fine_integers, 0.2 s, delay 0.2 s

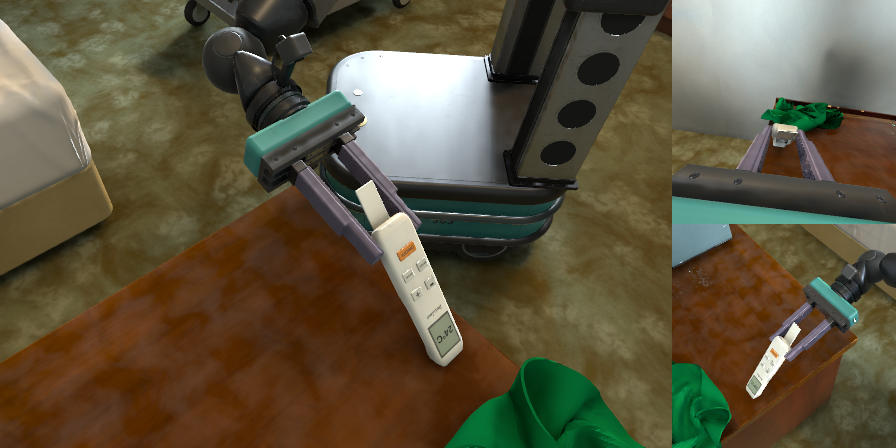R 178 661 115, -68 68 -28, 70 71 0, 45. Camera 231 1012 561, 1 -63 -78, -100 -5 3
17753,66144,11494,-7186,-17431,-5395,4490

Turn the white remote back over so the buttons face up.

20529,63489,7797,-8487,-20688,-4344,3871
